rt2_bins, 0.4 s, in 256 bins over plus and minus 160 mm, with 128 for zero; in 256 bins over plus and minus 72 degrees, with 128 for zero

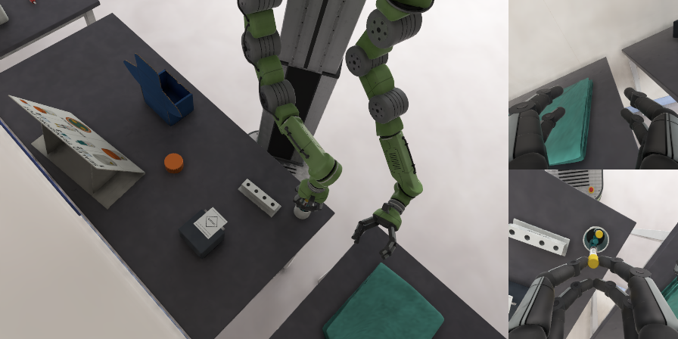R 483 117 159, 0 0 -100, 6 100 0, 11, tips 18 -13 146, 18 14 146, -18 5 143, -18 -6 143. L 558 359 122, 90 -38 -22, -44 -78 -45, 89, tips 18 53 146, 18 -52 147, -18 -52 147, -18 52 147. Base. Camera 1041 -38 1372, -46 -3 -89, -24 97 9

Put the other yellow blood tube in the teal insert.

0 128 128 107 128 128 128 255 128 128 128 128 128 128 128 128 128 128 128 128 128 128 128 128 128 128 74 128 128 128 128 128 128 128 128 128 128 128 128 128 128 128
